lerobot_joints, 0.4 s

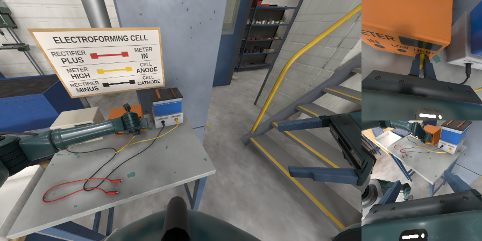R joints -5 52 50 142 -61 90 -21, 275 -241 281, 37 77 -52, 92 -40 7, 110. L joints 71 40 -87 98 -148 73 82, 598 211 50, 66 18 -73, 26 -96 0, 11. Torso joints 409. Base. Camera 115 -2 487, 77 -2 -63, -3 -100 0
{"right_j1.pos": -5.0, "right_j2.pos": 51.6, "right_j3.pos": 49.9, "right_j4.pos": 142.1, "right_j5.pos": -60.6, "right_j6.pos": 90.3, "right_j7.pos": -20.7, "right_grip.pos": 100, "left_j1.pos": 71.4, "left_j2.pos": 40.3, "left_j3.pos": -87.3, "left_j4.pos": 97.6, "left_j5.pos": -148.5, "left_j6.pos": 73.3, "left_j7.pos": 82.5, "left_grip.pos": 10, "t1.pos": 408.7, "forward.pos": 0.0, "left.pos": 0.0, "turn_left.pos": 0.0}

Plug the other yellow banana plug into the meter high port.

{"right_j1.pos": -5.0, "right_j2.pos": 51.6, "right_j3.pos": 49.9, "right_j4.pos": 142.1, "right_j5.pos": -60.6, "right_j6.pos": 90.3, "right_j7.pos": -20.7, "right_grip.pos": 100, "left_j1.pos": 71.2, "left_j2.pos": 40.4, "left_j3.pos": -87.3, "left_j4.pos": 97.9, "left_j5.pos": -149.0, "left_j6.pos": 73.5, "left_j7.pos": 82.9, "left_grip.pos": 25, "t1.pos": 408.7, "forward.pos": -0.3, "left.pos": 0.0, "turn_left.pos": 0.0}
